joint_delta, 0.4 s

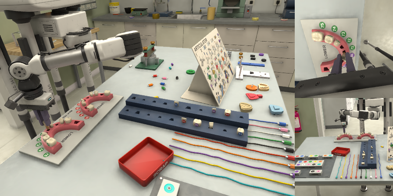R joints 14 104 85 131 -104 -85 113, 297 -349 78, 1 1 -100, -98 -20 -1, 13. Torso joints 616. Base. Camera 904 -759 531, -34 79 -52, 93 37 -5

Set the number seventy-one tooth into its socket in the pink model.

R505489534507531520494487
